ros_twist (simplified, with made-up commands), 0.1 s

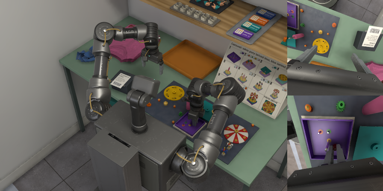R 496 -10 30, 0 0 -100, 98 17 0, 11. L 549 315 226, 0 0 -100, 0 100 0, 110. Base. Camera -653 -635 1566, 53 46 -71, 61 -79 -5

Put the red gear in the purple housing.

right_twist: {linear: {x: 0.000, y: 0.000, z: 0.000}, angular: {x: 0.00, y: 0.00, z: 0.00}}
right_gripper: {position: 0.021}
left_twist: {linear: {x: 0.000, y: 0.000, z: 0.000}, angular: {x: 0.00, y: 0.00, z: 0.00}}
left_gripper: {position: 0.110}
cmd_vel: {linear: {x: 0.000, y: 0.000}, angular: {z: 0.00}}
